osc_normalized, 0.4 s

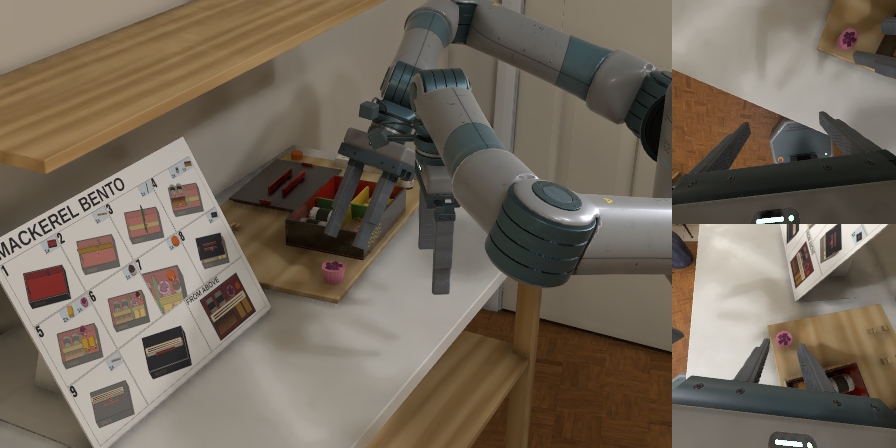R 630 -95 84, 40 36 -84, 67 -74 0, 52. L 516 83 124, 0 0 -100, 0 -100 0, 128. Base. Camera 755 1481 880, -6 -90 -44, -100 7 0

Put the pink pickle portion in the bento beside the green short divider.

[-0.001, 0.004, -0.009, 0.000, 0.000, 0.000, 0.18, 0.000, 0.000, 0.000, 0.000, 0.000, 0.000, -1.00, 0.000, 0.000, 0.000]
